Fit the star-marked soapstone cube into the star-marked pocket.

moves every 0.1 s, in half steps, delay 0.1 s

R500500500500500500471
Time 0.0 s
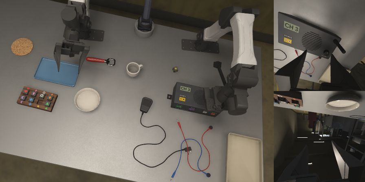C566 R454725365506516401597521510075 L603731347499600503600501494075

R513500501504500499500
R533500505508500500500
R559498508514498498500
R576492511518498497500
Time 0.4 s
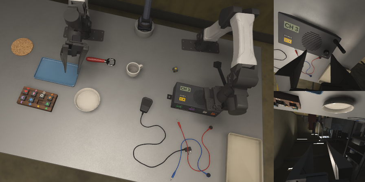C566 R460726366508522403597520512046 L603731347499600503600501494075

R587492512520500498500
R593496513520500498500
R598500515520500498500
R601504519522500498500
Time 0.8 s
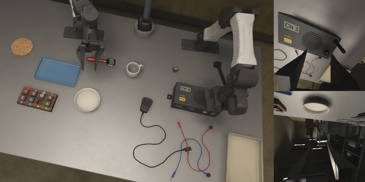C566 R479726369510535407597517517046 L603731347499600503600501495075

R607502519522500498500
R612504520522498498500
R612504522522498498500
R614508526523500500500
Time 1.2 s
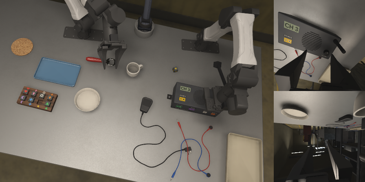C566 R500727373513548413597513522046 L603731347499600503600501494075

R612510528523500502500
R613514532523498502500
R613514532523498502500
R613512532521500502500
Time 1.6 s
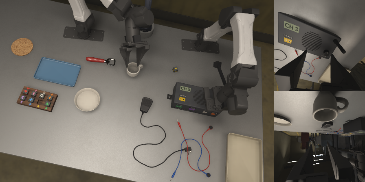C566 R522729378514560421597509524046 L603731347499600503600501495075

R614514534521500502500
R614516536521498502500
R616522535524498504500
R616526535524498504500
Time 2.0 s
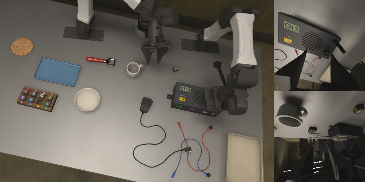C566 R544731384514570430597507525046 L603731347499600503600501495075

R612532534524498504500
R602534535523498502500
R588538531523496502500
R572542525521496500500
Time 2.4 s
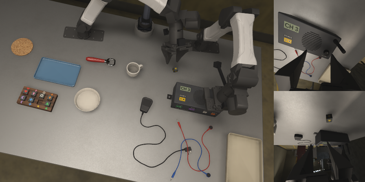C566 R565735389515579440596503527046 L603731347499600503600501495075

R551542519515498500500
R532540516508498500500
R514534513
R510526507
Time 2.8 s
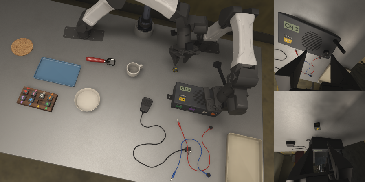C566 R571741391516582444596501528046 L603731347499600503600501495075

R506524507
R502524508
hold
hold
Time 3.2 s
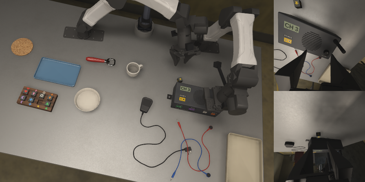C566 R572741390516581444596500528046 L603731347499600503600501495075

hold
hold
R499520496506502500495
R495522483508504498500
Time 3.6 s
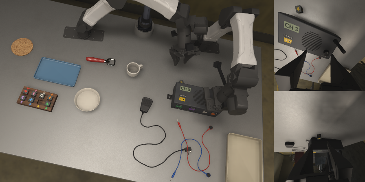C566 R571741390516582445596500528041 L603731347499600503600501495075

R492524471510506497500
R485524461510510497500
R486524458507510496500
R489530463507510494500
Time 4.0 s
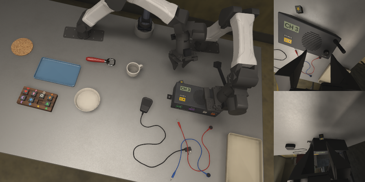C566 R569744383515584448597496522041 L603731347499600503600501494075

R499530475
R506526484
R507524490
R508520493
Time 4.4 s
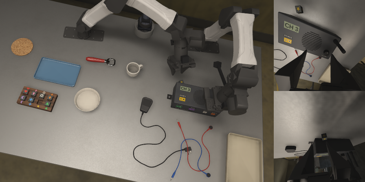C566 R568747380515584448598495519041 L603731347499600503600501494075

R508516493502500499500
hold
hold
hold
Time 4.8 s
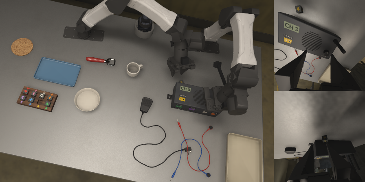C566 R568748380514585449598495519041 L603731347499600503600501495075

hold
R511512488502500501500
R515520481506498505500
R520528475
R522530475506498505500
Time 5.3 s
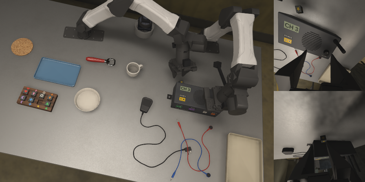C566 R571750377514585450598496519041 L603731347499600503600501494075

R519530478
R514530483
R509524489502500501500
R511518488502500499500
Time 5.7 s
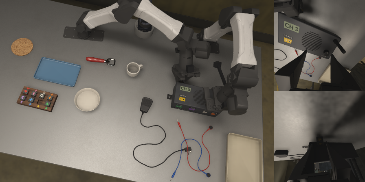C566 R575754373513585450598496519041 L603731347499600503600501495075

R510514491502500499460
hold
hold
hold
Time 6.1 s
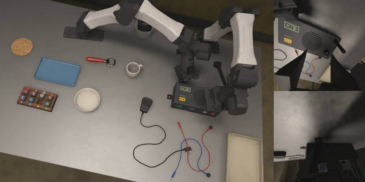C566 R576754372514585450598495519019 L603731347499600503600501495075

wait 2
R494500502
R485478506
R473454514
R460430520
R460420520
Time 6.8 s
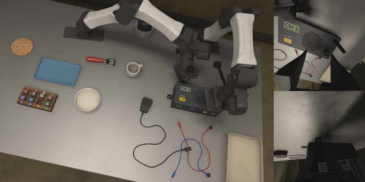C566 R573751374512586450598497519019 L603731347499600503600501495075

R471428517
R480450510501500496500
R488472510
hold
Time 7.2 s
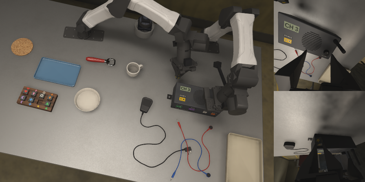C566 R569741376514586450598496519019 L603731347499600503600501494075

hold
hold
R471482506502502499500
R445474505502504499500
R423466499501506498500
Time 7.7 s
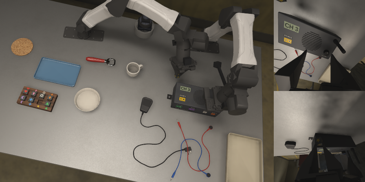C566 R565741377512586451598497519019 L603731347499600503600501495075

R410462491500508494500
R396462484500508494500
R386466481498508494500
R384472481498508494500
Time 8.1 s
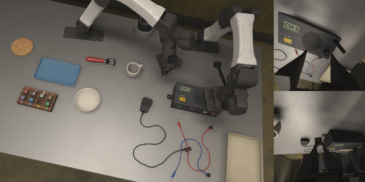C566 R546736374509587451599497513019 L603731347499600503600501494075

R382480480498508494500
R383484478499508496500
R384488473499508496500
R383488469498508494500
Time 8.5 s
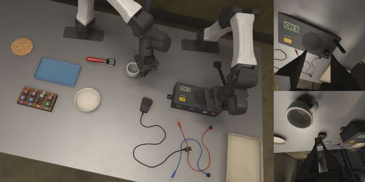C566 R522733370506587450600496506019 L603731347499600503600501495075

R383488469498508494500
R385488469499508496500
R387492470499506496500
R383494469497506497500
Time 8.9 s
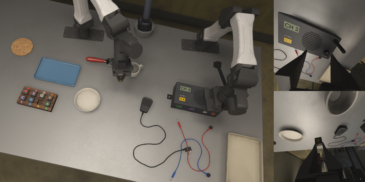C566 R499732364504587451600495499019 L603731347499600503600501495075

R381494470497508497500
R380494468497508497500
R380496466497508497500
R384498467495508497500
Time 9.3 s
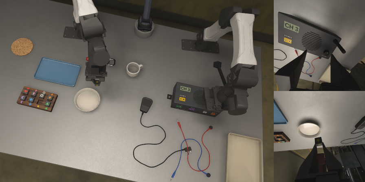C566 R475732358501587451600494493019 L603731347499600503600501494075

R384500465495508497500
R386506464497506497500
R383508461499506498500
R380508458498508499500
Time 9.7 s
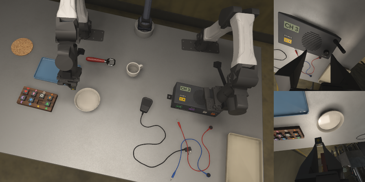C566 R452733353499587451599493486019 L603731347499600503600501495075

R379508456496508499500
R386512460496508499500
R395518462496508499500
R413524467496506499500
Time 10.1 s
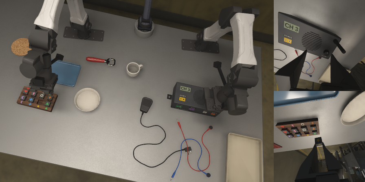C566 R430736347496587451598493480019 L603731347499600503600501495075

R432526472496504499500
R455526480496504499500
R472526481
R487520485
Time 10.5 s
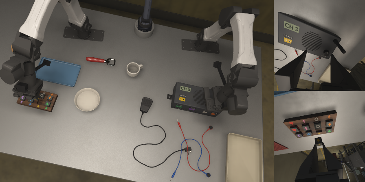C566 R419741344495587451597492475019 L603731347499600503600501495075

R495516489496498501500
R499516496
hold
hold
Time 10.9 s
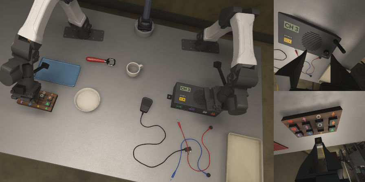C566 R418743342494586449597493475019 L603731347499600503600501495075

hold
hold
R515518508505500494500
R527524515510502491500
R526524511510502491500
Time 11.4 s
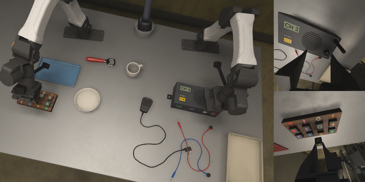C566 R419744344495587451596491474019 L603731347499600503600501494075

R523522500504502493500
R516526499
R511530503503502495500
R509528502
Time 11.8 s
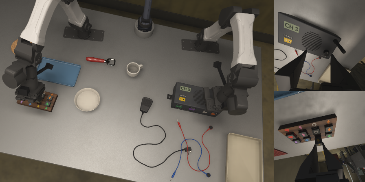C566 R422747344497588453596489473019 L603731347499600503600501495075

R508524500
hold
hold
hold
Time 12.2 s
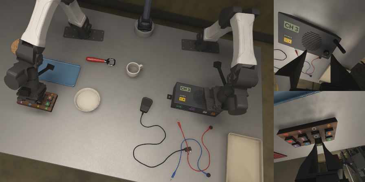C566 R422749344497588454596489473019 L603731347499600503600501495075

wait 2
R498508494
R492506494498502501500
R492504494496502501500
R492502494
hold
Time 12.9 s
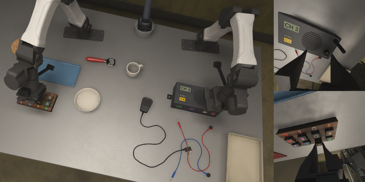C566 R421749344496588453595489472019 L603731347499600503600501494075

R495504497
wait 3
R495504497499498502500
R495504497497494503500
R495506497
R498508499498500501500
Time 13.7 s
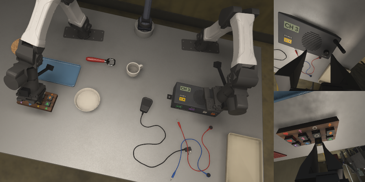C566 R421749344496588452596490474019 L603731347499600503600501494075

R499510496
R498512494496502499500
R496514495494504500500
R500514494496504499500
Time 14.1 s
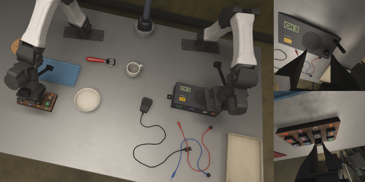C566 R420750343496587451596490474019 L603731347499600503600501494075

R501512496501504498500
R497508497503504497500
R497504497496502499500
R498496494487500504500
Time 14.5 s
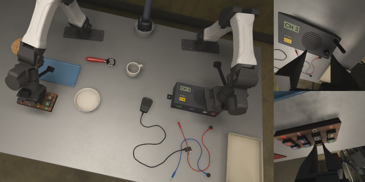C566 R421752343496587451595489472019 L603731347499600503600501494075

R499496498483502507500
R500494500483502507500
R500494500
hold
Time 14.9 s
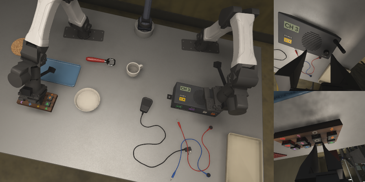C566 R421752343493583445596491473019 L603731347499600503600501494075

hold
R500494500496502501510
hold
hold
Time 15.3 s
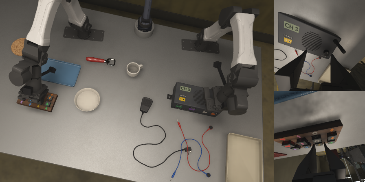C566 R421752344492583444596491473029 L603731347499600503600501495075

R497490497
R497486497
R498478494
R498466494498500501500
R495454497
R498436501
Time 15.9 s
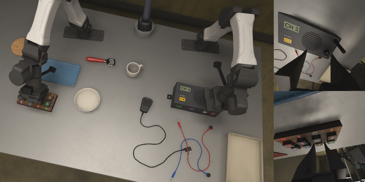C566 R421751344493583445596490473029 L603731347499600503600501494075

R501422512
R505412524494498502500
R508412535
R509420537
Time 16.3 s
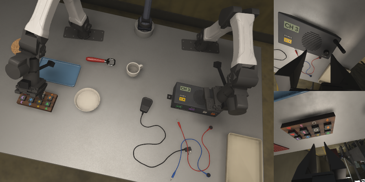C566 R422738347492582444596490473029 L603731347499600503600501494075

R509438533
R507458523
R504474513
hold
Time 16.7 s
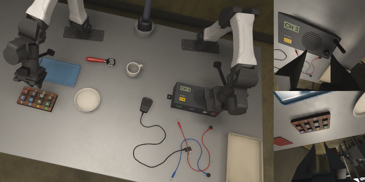C566 R423730352492582444596491473029 L603731347499600503600501494075

hold
hold
hold
hold
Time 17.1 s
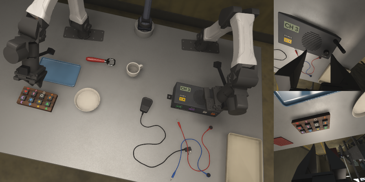C566 R423730352492582444596491473029 L603731347499600503600501494075

hold
hold
hold
hold
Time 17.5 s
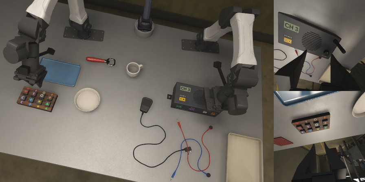C566 R423730352492582444596491473029 L603731347499600503600501494075

hold
hold
hold
hold
hold
hold
hold
hold
hold
hold
hold
hold
hold
hold
hold
hold
hold
hold
hold
hold
hold
hold
hold
hold
hold
hold
hold
hold
hold
hold
hold
R501484502498498501500
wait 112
done
